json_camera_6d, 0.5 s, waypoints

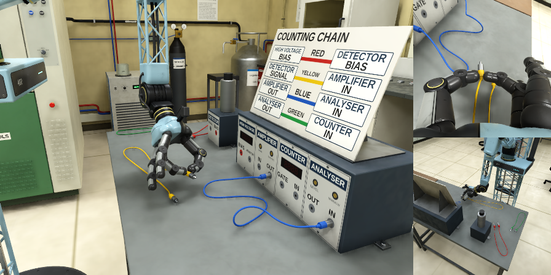R -51 94 789, 39 81 -44, -79 5 -61, 6, tips 0 -17 158, 30 96 176, 0 12 160, -30 95 177. Camera 418, 0 -94 -33
{"arm": {"position": [-0.051, 0.094, 0.789], "rotation": [0.469, -0.583, -0.664, -0.794, 0.050, -0.605], "gripper": 0.006, "thumb": [0.000, -0.017, 0.158], "index": [0.030, 0.096, 0.176], "middle": [0.000, 0.012, 0.160], "ring": [-0.030, 0.095, 0.177]}}

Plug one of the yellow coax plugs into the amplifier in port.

{"arm": {"position": [0.014, 0.079, 0.804], "rotation": [0.463, -0.812, -0.354, -0.384, 0.176, -0.907], "gripper": 0.000, "thumb": [0.000, -0.010, 0.153], "index": [0.030, 0.096, 0.176], "middle": [0.000, 0.001, 0.154], "ring": [-0.030, 0.095, 0.176]}}
